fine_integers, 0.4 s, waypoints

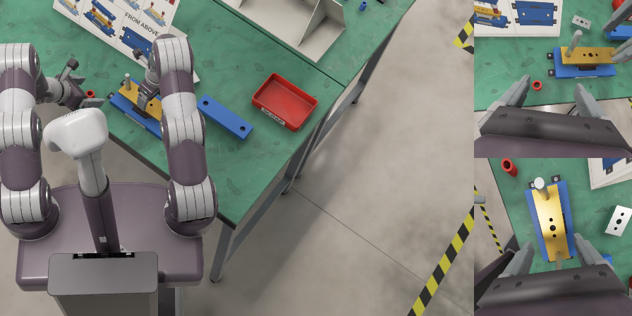R 506 -93 117, 11 13 -99, 75 -66 0, 79. L 526 90 108, 43 -54 -73, -79 -61 -1, 87. Base. Camera -513 -107 1802, 43 -12 -89, -6 -99 11
50625,-9285,11735,-27882,-12696,-2425,7876,52620,8989,10769,23830,-11683,9533,8692,0,0,0

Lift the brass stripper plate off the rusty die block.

51988,-7629,11807,-28108,-13230,-1116,7876,52060,8904,11312,23816,-11684,9507,8692,-1,-2,0
